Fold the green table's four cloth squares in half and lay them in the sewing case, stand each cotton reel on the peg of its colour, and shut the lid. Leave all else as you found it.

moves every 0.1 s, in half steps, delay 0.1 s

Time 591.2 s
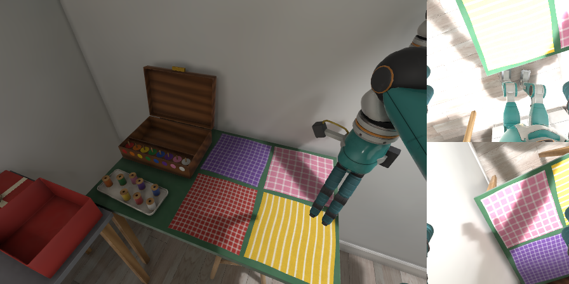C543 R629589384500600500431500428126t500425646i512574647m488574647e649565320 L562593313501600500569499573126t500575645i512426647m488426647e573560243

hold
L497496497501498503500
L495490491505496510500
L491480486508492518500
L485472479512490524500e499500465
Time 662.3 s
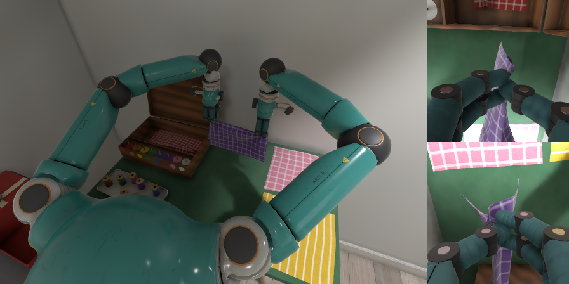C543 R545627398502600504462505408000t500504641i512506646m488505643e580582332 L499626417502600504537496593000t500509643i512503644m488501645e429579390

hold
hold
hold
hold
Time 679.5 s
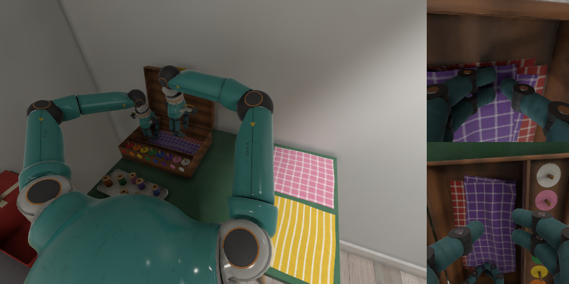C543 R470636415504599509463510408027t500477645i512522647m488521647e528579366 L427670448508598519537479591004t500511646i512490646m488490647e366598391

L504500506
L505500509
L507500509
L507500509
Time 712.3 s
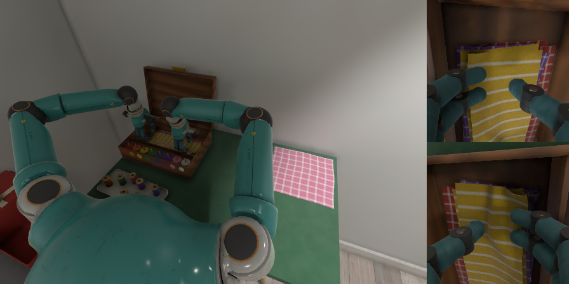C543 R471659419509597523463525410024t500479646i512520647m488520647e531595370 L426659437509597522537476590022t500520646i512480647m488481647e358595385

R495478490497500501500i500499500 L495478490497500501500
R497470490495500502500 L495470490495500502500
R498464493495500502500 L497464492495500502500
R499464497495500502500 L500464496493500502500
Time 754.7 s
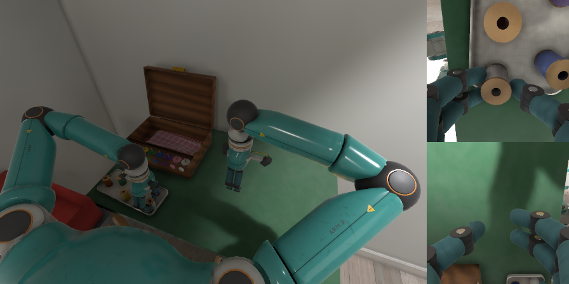C543 R518631348500600500462500407024t500479646i512520646m488520647e580585309 L444667353500600500537500593021t500519646i512481647m488482647e375594376

Lt500494497i500505498m500504498
Lt500488495i500508497m500507497
Lt500486494i500511496m500510496
hold
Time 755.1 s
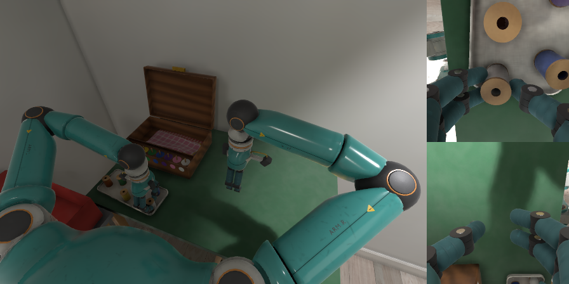C543 R518631348500600500462500407024t500479646i512520646m488520647e580585309 L444667353500600500537500593019t500518645i512482647m488483647e375594376

Lt500488496
hold
hold
hold
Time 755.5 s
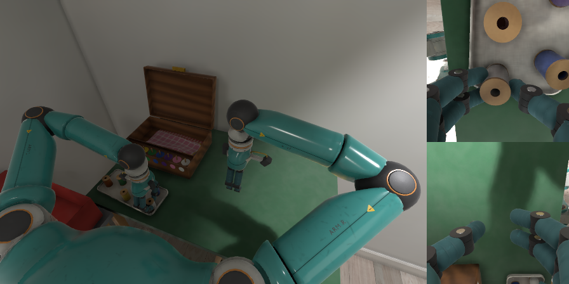C543 R518631348500600500462500407024t500479646i512520646m488520647e580585309 L444667353500600500537500593018t500518645i512482646m488483646e375594376

hold
L500488500
L500474500
L500460500
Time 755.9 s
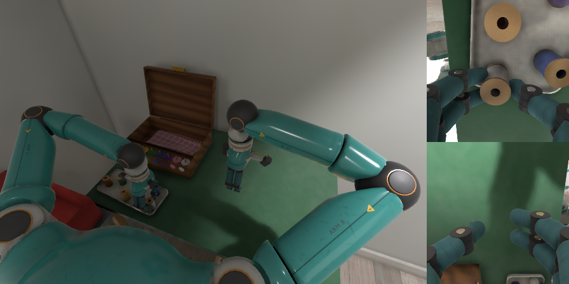C543 R518631348500600500462500407024t500479646i512520646m488520647e580585309 L444665353500600500538500593018t500518645i512482646m488483646e374594376

L500448500
L502444505
L509448510
L514452518
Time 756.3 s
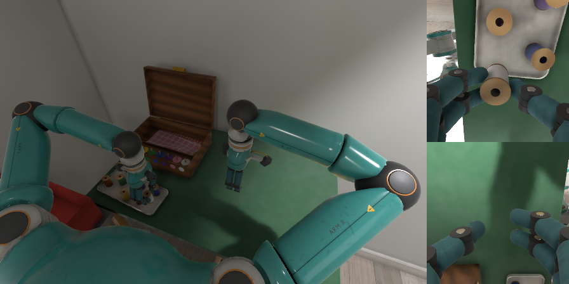C543 R518631348500600500462500407024t500479646i512520646m488520647e580585309 L445653354500600500537500593018t500518645i512482646m488483646e373588374

L520456525
L525470534e519484501
L531486542
L533492547
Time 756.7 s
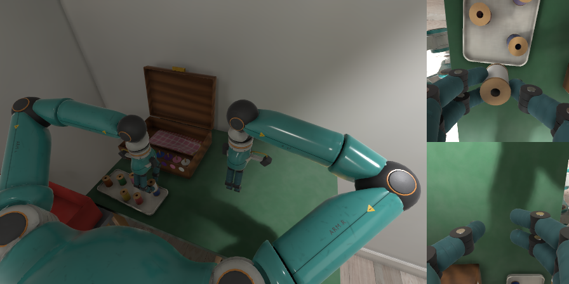C543 R518631348500600500462500407024t500479646i512520646m488520647e580585309 L449646360500600500538500593018t500518645i512482646m488483646e375585374

L534492545
L534492545
L532492545
L531492547
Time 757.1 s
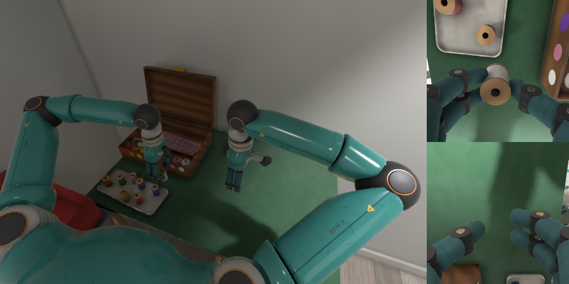C543 R518631348500600500462500407024t500479646i512520646m488520647e580585309 L456645370500600500537501593018t500518645i512482646m488483646e382586376

L533490547
L534492545
L532492545
L529498548
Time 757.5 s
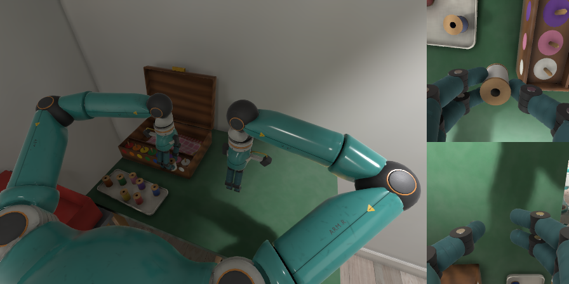C543 R518631348500600500462500407024t500479646i512520646m488520647e580585309 L464643380500600500537500593018t500518645i512482646m488483646e389587377

L526502549
L525506551e531502503
L524506548
L519504540
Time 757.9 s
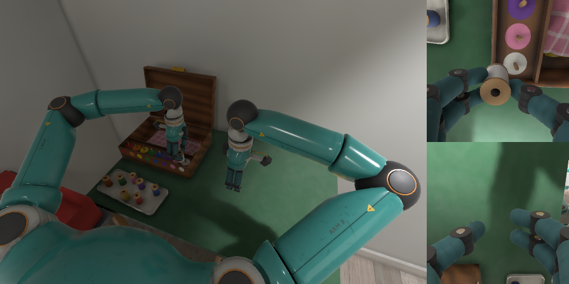C543 R518631348500600500462500407024t500479646i512520646m488520647e580585309 L469644391500600500537500593018t500518645i512482646m488483646e395588378

L512504529
L507502516
hold
hold
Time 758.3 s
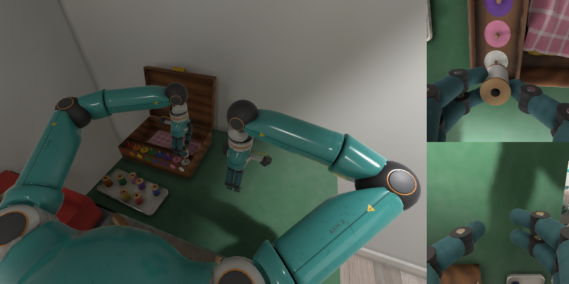C543 R518631348500600500462500407024t500479646i512520646m488520647e580585309 L472644396500600500538500593018t500518645i512482646m488483646e400589379

hold
L497502501
L496506500
L494510500500502500500
L496510500
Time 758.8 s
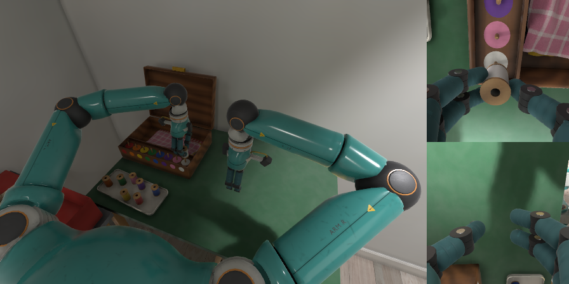C543 R518631348500600500462500407024t500479646i512520646m488520647e580585309 L471645396500600500537500593018t500518645i512482646m488483646e399589379

L499510502
L502512501
L500512500
L500510500
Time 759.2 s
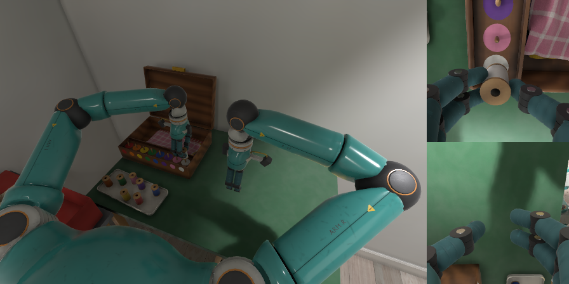C543 R518631348500600500462500407024t500479646i512520646m488520647e580585309 L471647396500600500538500592018t500518645i512482646m488483646e399590379

L500510500
L501512498
L500512500
L500512500
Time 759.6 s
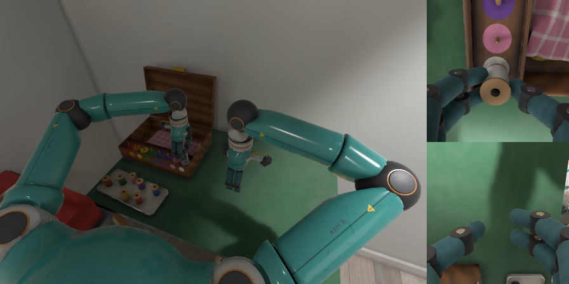C543 R518631348500600500462500407024t500479646i512520646m488520647e580585309 L471649396500600500538500592018t500518645i512482646m488483646e398591380

L500512500
L500512500
L500510500
L500508500
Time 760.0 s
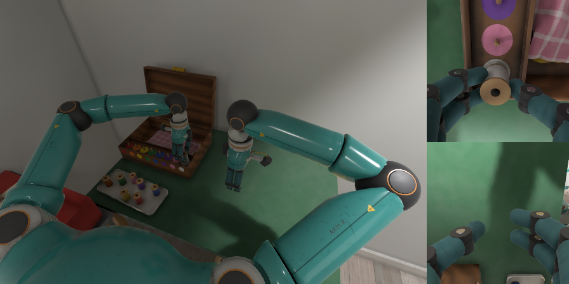C543 R518631348500600500462500407024t500479646i512520646m488520647e580585309 L471652396500600500538500592018t500518645i512482646m488483646e398593380

L500508500
L500508500
L500506500
L500506500
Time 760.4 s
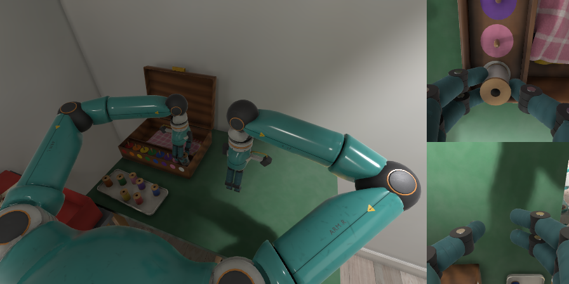C543 R518631348500600500462500407024t500479646i512520646m488520647e580585309 L471654396500600500538500592018t500518645i512483646m488483646e398594380

L500500500
hold
hold
hold
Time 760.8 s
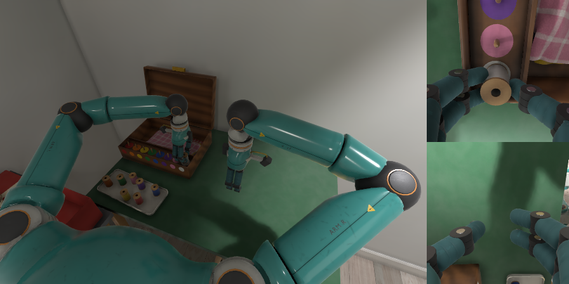C543 R518631348500600500462500407024t500479646i512520646m488520647e580585309 L471654396500600500538500592018t500518645i512483646m488483646e398594380

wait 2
Li500509497m500508497
Lt500494498i500505499m500504499
Lt500501500i500499500m500499500
Lt500502500i500498500m500498500
Lt500503500i500497500m500497500
Lt500503500i500496500m500496500
Lt500508500i500492500m500492500
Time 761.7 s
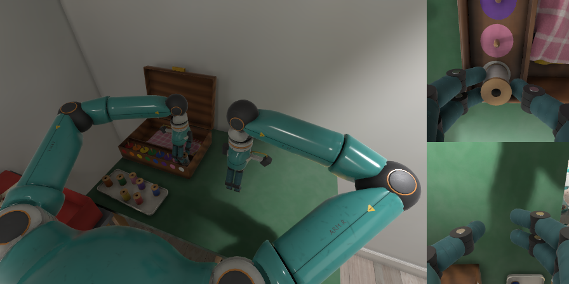C543 R518631348500600500462500407024t500479646i512520646m488520647e580585309 L471654396500600500538500592023t500521645i512480647m488481646e398594380

hold
Lm500494500
hold
Lt500501500
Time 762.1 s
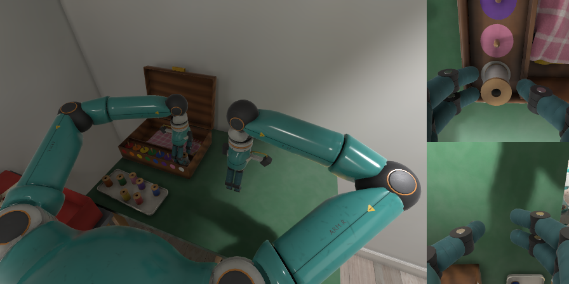C543 R518631348500600500462500407024t500479646i512520646m488520647e580585309 L471654396500600500538500592038t500528645i512473647m488473646e398594380

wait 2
L500498500
L500496500
L500488500
L500478500
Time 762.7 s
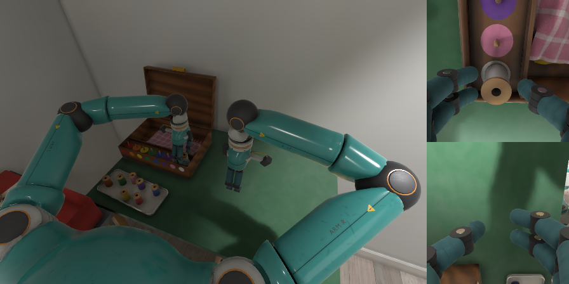C543 R518631348500600500462500407024t500479646i512520646m488520647e580585309 L471653396500600500538500592039t500529645i512473647m488472646e398593380

L500468500
L500462500
L500470500
L500486500
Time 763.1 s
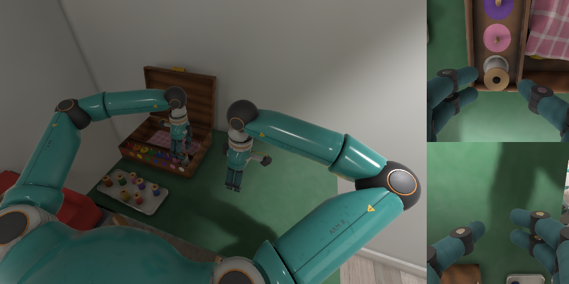C543 R518631348500600500462500407024t500479646i512520646m488520647e580585309 L471646396500600500538500592039t500529645i512473647m488472646e398591379

hold
hold
L487498495
L471498486
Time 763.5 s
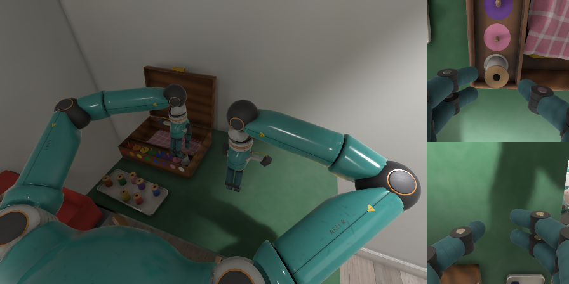C543 R518631348500600500462500407024t500479646i512520646m488520647e580585309 L471645396500600500538500592039t500529645i512473647m488472646e398590379

L452498479
L441496475498498499500
L436496473
L435498474
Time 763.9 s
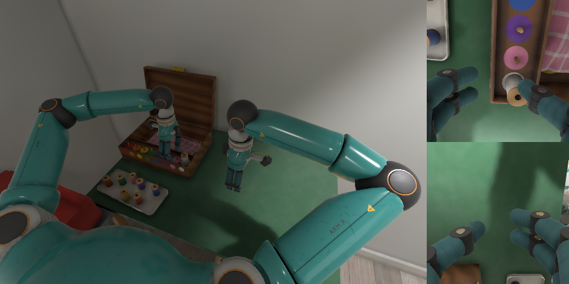C543 R518631348500600500462500407024t500479646i512520646m488520647e580585309 L460644391501600500537500593039t500529645i512473647m488472646e388589378

L433504478
L432508482
L431512484
L432512486e438496471
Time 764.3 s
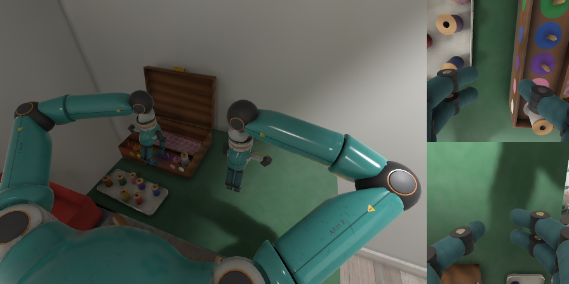C543 R518631348500600500462500407024t500479646i512520646m488520647e580585309 L445645387501600500537500593039t500529645i512473647m488472646e374589374

L432514486e437500469
L434514487e440504468
L432516488
L434514487
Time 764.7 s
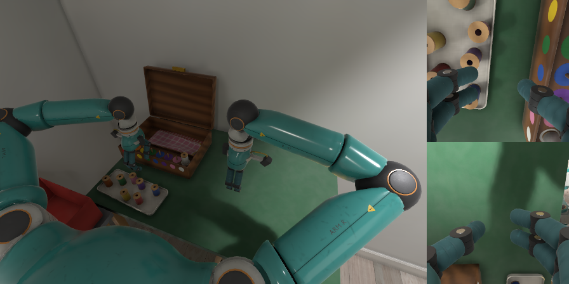C543 R518631348500600500462500407024t500479646i512520646m488520647e580584309 L431648384501600500538500593039t500529645i512473647m488472646e360590368

L446510490
L462506494
L480504496
hold
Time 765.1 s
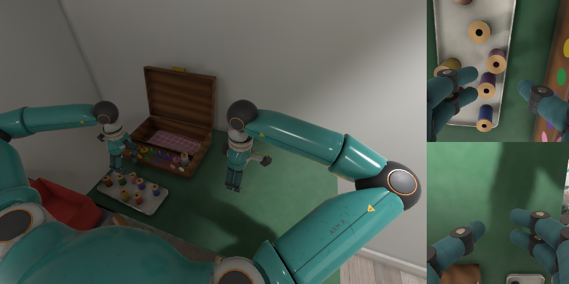C543 R518631348500600500462500407024t500479646i512520646m488520647e580584309 L420651382501600500537500593039t500529645i512473647m488472646e348591360

hold
L502506501
L500514500
L500522500
L499528502
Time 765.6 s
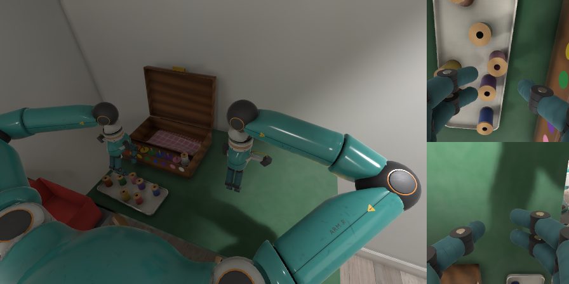C543 R518631348500600500462500407024t500479646i512520646m488520647e580584309 L420652382500600500538500593039t500529645i512473647m488472646e349591361

L501530503502500501500
L502530501
L500530500
L499528502
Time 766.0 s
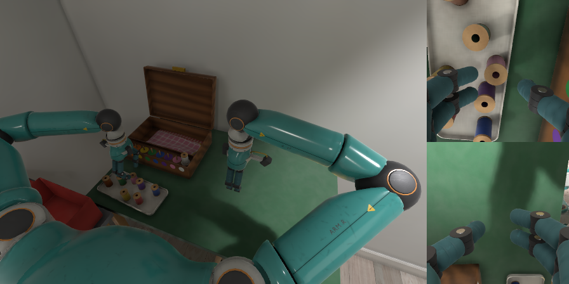C543 R518631348500600500462500407024t500479646i512520646m488520647e580584309 L420659382500600500538500593039t500529645i512473647m488472646e349594362

L500530500
L500528500
L500524500
L500516500
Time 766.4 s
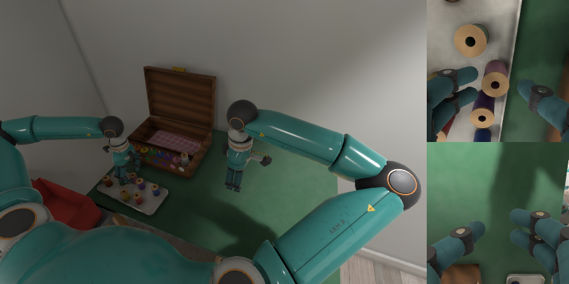C543 R518631348500600500462500407024t500479646i512520646m488520647e580584309 L420665382500600500537500593039t500529645i512473647m488472646e349597363

L500508500
hold
hold
hold
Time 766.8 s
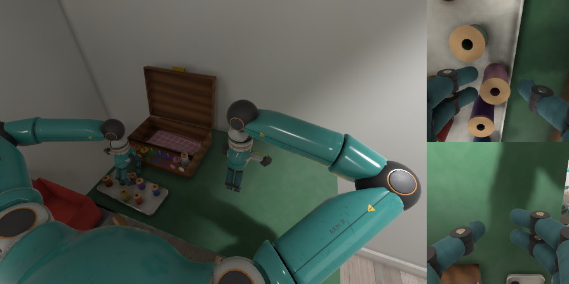C543 R518631348500600500462500407024t500479646i512520646m488520647e580584309 L420667382500600500538500593039t500529645i512473647m488472646e349597363

Lt500495500i500505500m500505500
hold
Lt500495500i500505500
Lt500495500i500505500m500505500
Lt500495500i500505500m500505500
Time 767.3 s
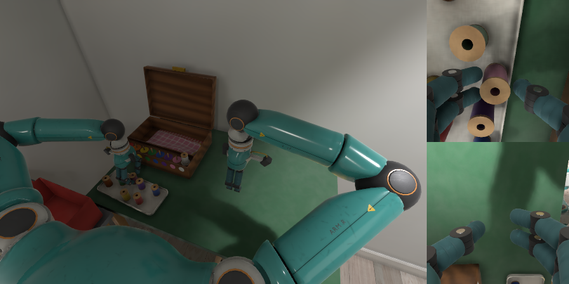C543 R518631348500600500462500407024t500479646i512520646m488520647e580584309 L420667382500600500537500593029t500523645i512477647m488477646e349597363

Lt500495500i500505500
Lt500495500i500505500m500505500
Lt500501500i500500499m500505500
Lt500497499i500502499m500501500
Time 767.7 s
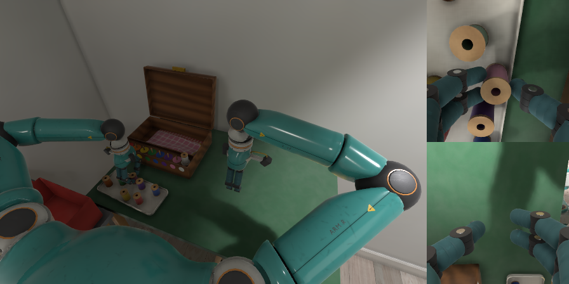C543 R518631348500600500462500407024t500479646i512520646m488520647e580584309 L420667382500600500537500593021t500519646i512481647m488481647e349597363

Lt500492497i500506498m500504498
Lt500487495i500509497m500506497
Lt500490497i500507498m500505498
Lt500491497i500508498m500505498
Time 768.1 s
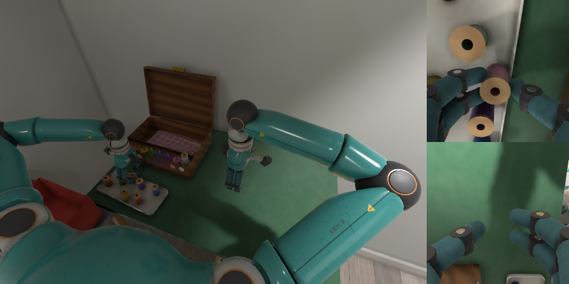C543 R518631348500600500462500407024t500479646i512520646m488520647e580584309 L420667382500600500537500593019t500518645i512482646m488482646e349597363

Lm500506498
hold
Lt500491497i500509497
hold
Lm500507498
Lt500490496
hold
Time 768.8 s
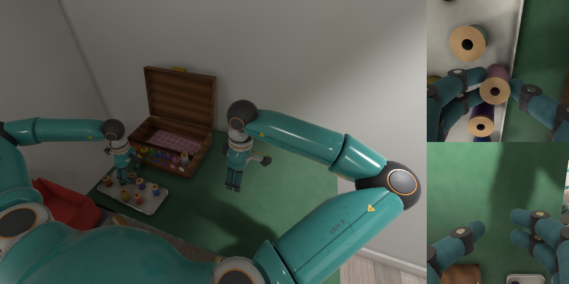C543 R518631348500600500462500407024t500479646i512520646m488520647e580584309 L420667382500600500537500593019t500518645i512482646m488483646e349597363

Li500510497
L500494500t500489496
L500484500m500508498e503484497
L500468500e501484496
